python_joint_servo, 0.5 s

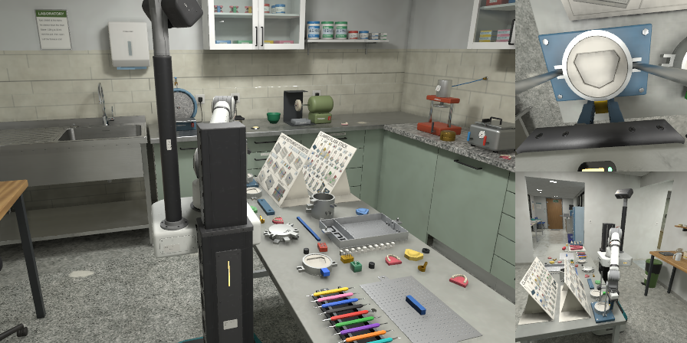R joints 18 64 65 -1 50 72, 715 -217 38, 0 -1 -100, -100 0 0, 22. Torso joints 558. Base. Camera -1271 205 713, 92 -26 -30, -27 -96 0
arm.servo_j([0.317, 1.123, 1.131, -0.014, 0.881, 1.258])
arm.gripper.move(0.022)
torso.move(0.558)
base.move(0.000, 0.000, 0.000)

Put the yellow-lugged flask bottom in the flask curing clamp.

arm.servo_j([0.321, 1.125, 1.127, -0.008, 0.889, 1.252])
arm.gripper.move(0.036)
